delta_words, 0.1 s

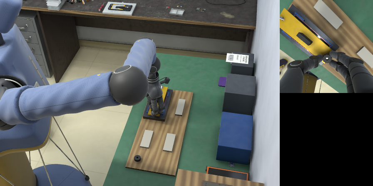R -2 1249 1252, 1 100 0, 41 0 -91, 18, tips 0 -21 176, 15 19 177, -15 19 177. Camera 2140, -4 68 74, 100 5 0

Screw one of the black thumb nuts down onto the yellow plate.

R right 2 down 1 cw 26 close 15t500511496i500494498m500493498
